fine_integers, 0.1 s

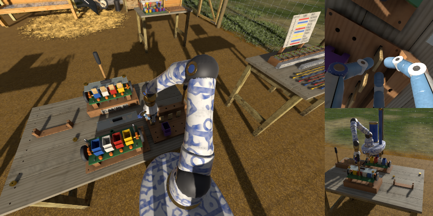R 490 11 94, -1 0 -100, 100 -2 -1, 22, tips 0 -19 146, 16 9 147, -17 10 147. Base. Camera 12 123 785, 60 -23 -77, -36 -93 0
48959,1101,9412,-22362,-21994,91,2207,0,-1893,14644,1639,936,14666,-1661,983,14656,0,0,0

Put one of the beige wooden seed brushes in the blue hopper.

48985,1141,8218,-22377,-21996,79,1333,0,-1397,14646,1182,691,14663,-1329,720,14651,4,-8,0
